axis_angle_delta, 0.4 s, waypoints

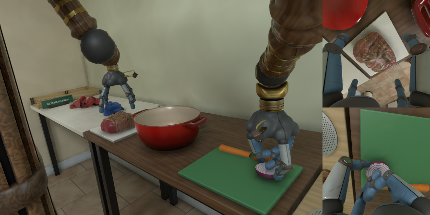R 523 -349 41, 0 0 -100, 56 83 0, 70, tips 0 -37 177, -25 0 114, 0 52 179, 6 0 165. L 441 436 145, 0 0 -100, 23 -97 0, 195, tips 0 110 179, 110 0 179, 0 -110 179, -110 0 179. Base. Camera -51 -647 416, 56 79 -26, 79 -60 -11

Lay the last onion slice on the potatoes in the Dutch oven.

right position: 0.5 11.7 8.7; rotation: 0.01 0.02 1.00 14.1; gripper: 5.5; thumb: 0.0 0.5 -0.2; index: 0.0 0.0 0.0; middle: 0.0 -0.9 -0.2; ring: 0.0 0.0 0.0
left position: 0.0 0.0 0.0
base: 0.0 0.0 0.0
